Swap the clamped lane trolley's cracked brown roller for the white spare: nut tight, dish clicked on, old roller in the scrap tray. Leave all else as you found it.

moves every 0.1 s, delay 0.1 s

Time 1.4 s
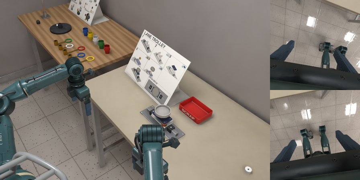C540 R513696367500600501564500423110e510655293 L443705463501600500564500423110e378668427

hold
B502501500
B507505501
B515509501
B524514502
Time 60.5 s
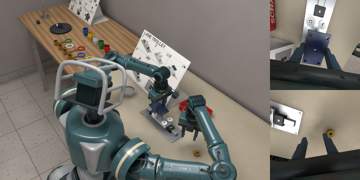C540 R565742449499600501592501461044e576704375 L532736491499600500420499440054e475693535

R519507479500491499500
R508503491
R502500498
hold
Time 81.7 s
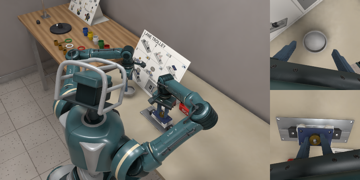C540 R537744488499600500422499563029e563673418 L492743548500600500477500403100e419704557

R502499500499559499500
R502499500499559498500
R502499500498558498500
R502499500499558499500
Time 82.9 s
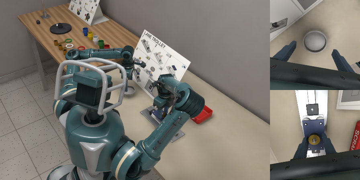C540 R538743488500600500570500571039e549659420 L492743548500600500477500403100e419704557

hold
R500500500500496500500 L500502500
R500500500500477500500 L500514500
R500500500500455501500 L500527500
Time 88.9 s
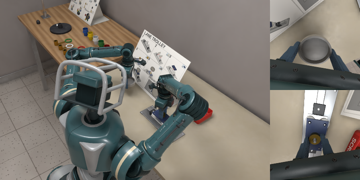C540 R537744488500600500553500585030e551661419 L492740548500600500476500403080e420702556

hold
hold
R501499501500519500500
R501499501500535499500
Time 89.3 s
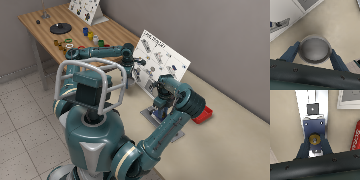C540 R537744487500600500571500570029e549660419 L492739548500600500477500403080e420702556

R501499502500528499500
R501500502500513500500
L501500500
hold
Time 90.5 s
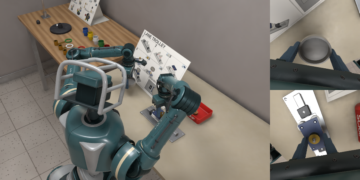C540 R537741488500600500590500543042e545656419 L494739546500600500477500403080e422701556

R520474473 L531497457
R527483463e517504457 L533496455500500500500e543486491
R530490459e529516452 L533495456
R532494457e535527451 L533495456
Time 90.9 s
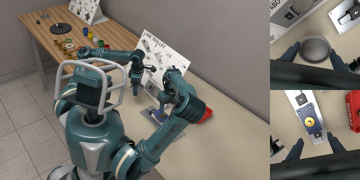C540 R545730478500600500590500543070e548655405 L507738529500600500477500403080e438697554

R533494457e530530451 L533496456
R533494456500499500500e526534452 L533496456
R532494457e522537455 L532496457
R532494457e514534458 L532496457
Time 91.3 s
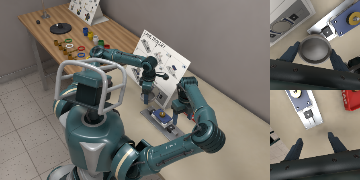C540 R557727462500600500591500543070e561667384 L519736512499600500477500403080e457692547

R532494458e508532462 L532496457
R529494462e506529469 L529496461
R524495469 L523497468
R514497483 L513499482
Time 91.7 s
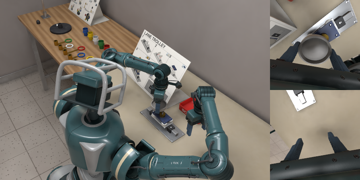C540 R571725442499600501590500543070e565682368 L534734492499600500477500403080e473689534

R505499494
hold
hold
hold
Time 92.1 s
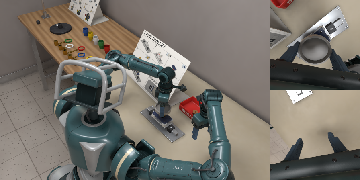C540 R575724438500600500590500543070e565685365 L537734488500600500477500403080e477689531

hold
hold
L500499501
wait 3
L500503500
L500506500
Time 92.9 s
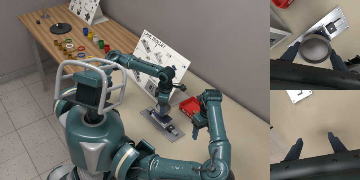C540 R575724438500600500590500543070e565684365 L537734488500600500477500403080e477689531

L499509500
L499509500
L500510499
L500510499
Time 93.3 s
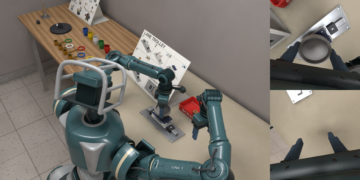C540 R575724438500600500590500543070e565684365 L537737488500600500477500403080e477691532

L500511500
L499511501
L499512501
L499511501
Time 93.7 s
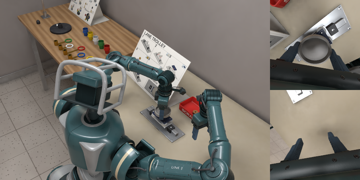C540 R575724437500600500590500543070e565684365 L537739488500600500477500403080e477692532

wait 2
L499504501
L499499501
L499498501
hold
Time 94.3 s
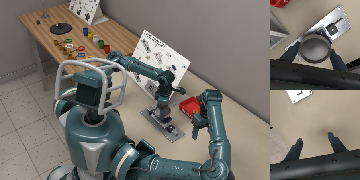C540 R575724438500600500590500543070e565685365 L537739488500600500477500403080e477692532

hold
hold
L499498501500500501514
hold
hold
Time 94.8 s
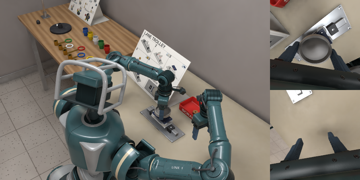C540 R575724438500600500590500543070e565684365 L537739488500600500477500403089e477692532

hold
L500497499
L500483500
L499467500
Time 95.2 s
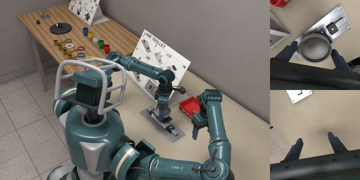C540 R575724438500600500590500543070e565684365 L537737488499600500477500403094e477692532

L493458499e493477493
L485455498501500500516
L475455498
L469457498e475470500
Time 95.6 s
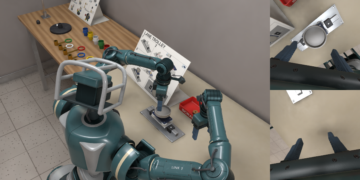C540 R575724438500600500590500543070e565685365 L533720487500600500477500403100e474683530

L470463498e474471499
L475470498e477476498
L485483499e487487498
Le495494499
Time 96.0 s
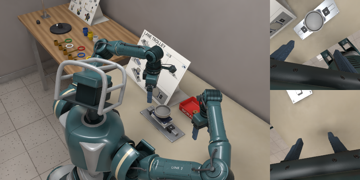C540 R575724438500600500590500543070e565685365 L521705486500600500476500403110e464672529

hold
hold
hold
hold
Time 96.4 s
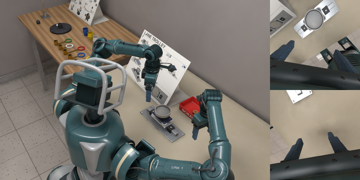C540 R575724438500600500590500543070e565684365 L520705486500600500476500403110e463671529

hold
hold
hold
hold
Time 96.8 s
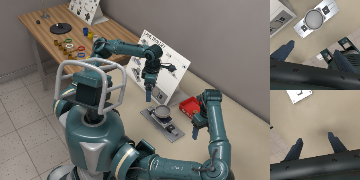C540 R575724438500600500590500543070e565684365 L520705486500600500477500403110e463671529

hold
hold
hold
hold
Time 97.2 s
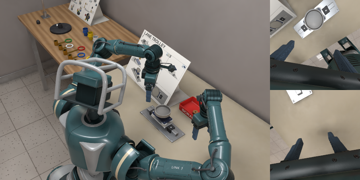C540 R575724438500600500590500543070e565684365 L520705486500600500477500403110e463671529

done
